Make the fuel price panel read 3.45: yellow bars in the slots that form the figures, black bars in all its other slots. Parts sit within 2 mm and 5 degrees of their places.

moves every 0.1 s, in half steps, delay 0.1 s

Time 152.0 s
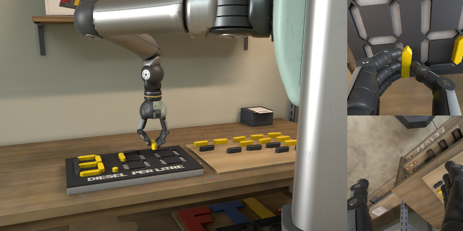C514 R646537487500600500404500528126t500425645i523574647m500574647r477574647e706441447 L479587525500600500404500474012t500516644i523487647m500487646r477487646e451488464

L478498487500478502500
L491498492502490502500
hold
L500498498500500500500
hold
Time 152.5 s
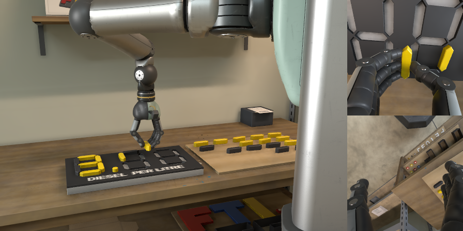C514 R647537488500600500404499528126t500425645i523574647m500574647r477574647e706442447 L477587524499600500406499467012t500516644i523487647m500487646r477487646e450488462

hold
L489504494
L477512491500502500500
L479518491
L489520496
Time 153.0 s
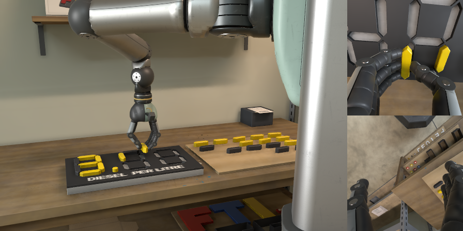C514 R647537488500600500404500528126t500425645i523574647m500574647r477574647e706442447 L473590523500600500405500467012t500516644i523487647m500487646r477487646e449488461

L497518495
L500514498
L500510498
L501508496
hold
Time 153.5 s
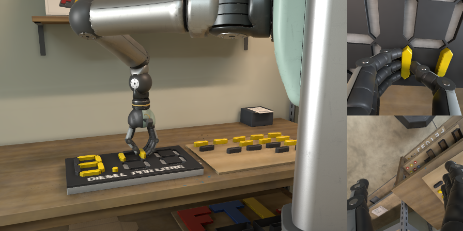C514 R647537488500600500404499528126t500425645i523574647m500574647r477574647e706442447 L472594523500600500405499467012t500516644i523487647m500487646r477487646e450488462

L503500495
L503500497
hold
hold
Lt500496499i500502499m500502499r500502499
L500500498t500499500i500500501m500500501r500500501
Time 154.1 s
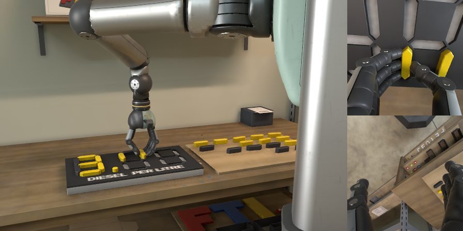C514 R647537488500600500404499528126t500425645i523574647m500574647r477574647e706442447 L473594522500600500405500467012t500517644i523487646m500487646r477488646e450488462

Lt500501500i500499500m500499500r500499500
Li500499500m500499500r500499500
Lt500501500i500498500m500498500r500498500
Li500498500m500498500r500498500
Lt500505499i500493500m500493500r500493500
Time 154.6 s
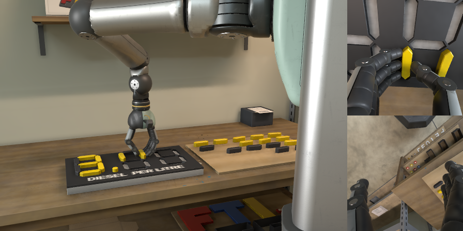C514 R647537488500600500404500528126t500425645i523574647m500574647r477574647e706442447 L472594522500600500405500467015t500519645i523486646m500486646r477486646e450488462

L502496498t500510500i500487500m500487500r500486500
L502478500500504500500t500516500i500482500m500482500r500482500
L506460501500510500500t500510500i500488500m500488500r500487500
L515460507500522500500t500504500i500496500m500495500r500496500
L527474516500532500500m500501500
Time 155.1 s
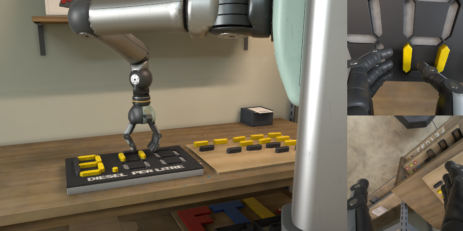C514 R647537488500600500404500528126t500425645i523574647m500574647r477574647e706442447 L474589523500600500403500476043t500531644i523470646m500470646r477470646e449488461

L539486527500536500500
L546492532500536500500
L550494535500538500500
L550496535500538500500
L550498533500538500500
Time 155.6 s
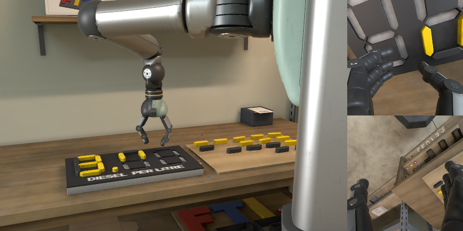C514 R647537488500600500404500528126t500425645i523574647m500574647r477574647e706441447 L486587532500600500401500511041t500530644i523471646m500472646r477471646e454489472

L550498533500538500500
L550498533500538500500e528500553
L548496533500536500500
L550496535502536500500
L550498533500536500500
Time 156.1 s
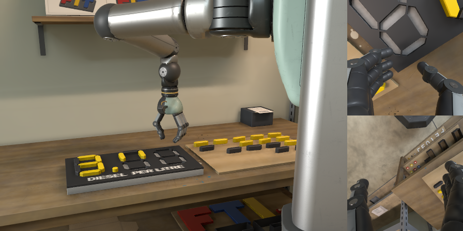C514 R647537488500600500404500528126t500425645i523574647m500574647r477574647e706442447 L500587543500600500412500547041t500530644i523472646m500472646r477471646e461490486

L550498533500538500500
L550498535500538498500
L550498533500538498500
L550498533500538500500
L550496533502538500500
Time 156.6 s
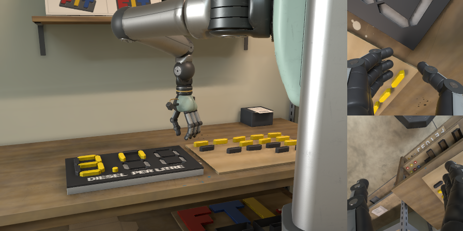C514 R647537488500600500404500528126t500425645i523574647m500574647r477574647e706441447 L514587553500600499435501576041t500530644i523472646m500472646r477471646e471491497

L550498533502538500500
L550506533500536500500
L548514533500536500500
L539520527500534500500e546500532
L527522516500530500500
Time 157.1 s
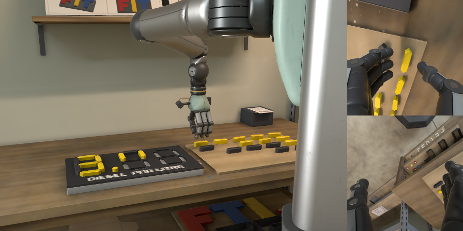C514 R647537488500600500404500528126t500425645i523574647m500574647r477574647e706441447 L525590562500600499463501593041t500530644i523472646m500472646r477471646e483491508

L513512507502518500500
hold
hold
L501498496
L502502498t500499500i500501500m500501500r500501500
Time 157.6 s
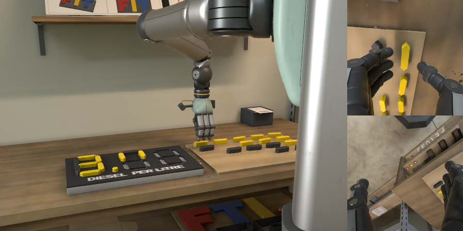C514 R647537487500600500404500528126t500425645i523574647m500574647r477574647e706441447 L526592562500600500468500595041t500530644i523472646m500472646r477471646e485492509

L503516497t500496500i500505500m500505500r500504500
L503528495t500492500i500508500m500508500r500508500
L501528496t500489500i500511500m500510500r500510500
L501522496t500489500i500511500m500511500r500511500
L503512497t500489500i500511500m500511500r500511500
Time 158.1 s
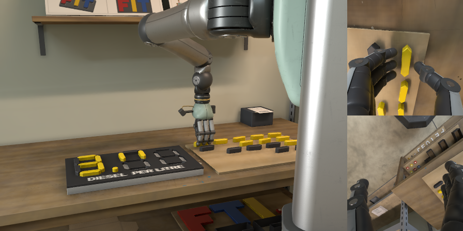C514 R647537488500600500404500528126t500425645i523574647m500574647r477574647e706441447 L526598562500600500468500595022t500521645i523482646m500481646r477481646e486495509

Lt500499500i500501500m500501500r500501500
Lt500495498i500502499m500502499r500502499
Lt500492497i500503499m500503499r500503499
Lt500491497i500505499m500505499r500505499
L498494498i500505499m500505499
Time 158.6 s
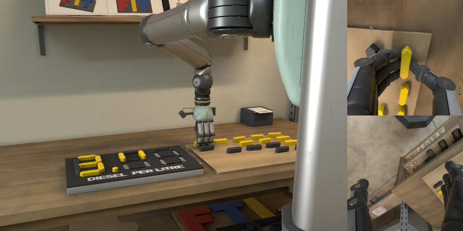C514 R647537488500600500404499528126t500425645i523574647m500574647r477574647e706441447 L527599562500600500468500595012t500515644i523486646m500485646r477485646e487495509

L497474495
L493454492m500505498r500505498
L478450477
L458460458
L437472441
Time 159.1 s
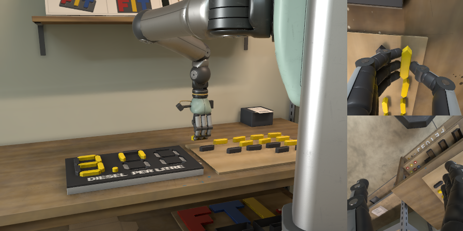C514 R647537488499600500404499528126t500425645i523574647m500574647r477574647e706441447 L521589557500600500468500595012t500516644i523487646m500486646r477486646e479491504

L423482428
L418490423
L418494423498498500500
L418498423
L418498423
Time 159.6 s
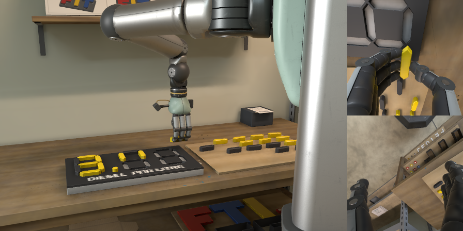C514 R646537488500600500404499528126t500425645i523574647m500574647r477574647e706442447 L499587538500600500467500594012t500516644i523487646m500486646r477487646e460489483

L420498424500500500500
L418498423t500495499i500502499m500503499r500501500
L418498423
L422498426
Re500500502 L437498440e481500424
